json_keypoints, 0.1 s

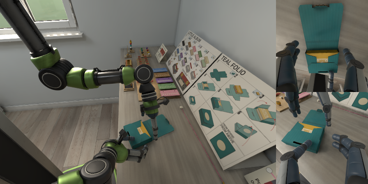R 372 -72 845, 77 28 -57, 40 -91 10, 54, tips 0 -36 146, 12 35 146, -12 35 146. L 457 2 845, 2 1 -100, -4 -100 -1, 120, tips 0 68 148, 12 -69 148, -12 -69 148. Base. Camera 295 -342 1346, 24 74 -63, 94 -33 -3
{"right": {"points": [279.3, -105.3, 912.7, 357.2, -38.1, 840.7, 387.2, -105.5, 848.4], "thumb": [0.0, -36.3, 145.9], "index": [11.5, 34.9, 146.3], "middle": [-11.5, 35.0, 146.3]}, "left": {"points": [455.5, 0.7, 964.6, 454.5, -68.2, 844.0, 460.1, 71.8, 845.3], "thumb": [0.0, 68.1, 148.1], "index": [11.5, -69.3, 148.3], "middle": [-11.5, -68.9, 148.3]}, "base": [0.0, 0.0, 0.000]}

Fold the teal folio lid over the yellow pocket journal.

{"right": {"points": [278.5, -105.0, 909.5, 356.7, -39.7, 836.5, 385.9, -105.4, 845.0], "thumb": [0.0, -33.3, 146.3], "index": [11.5, 34.8, 146.4], "middle": [-11.5, 34.7, 146.4]}, "left": {"points": [436.5, 3.9, 963.8, 448.6, -56.6, 841.7, 492.6, 66.3, 855.8], "thumb": [0.0, 63.1, 145.2], "index": [11.5, -62.4, 146.6], "middle": [-11.5, -61.9, 146.6]}, "base": [-0.1, 0.0, 0.000]}
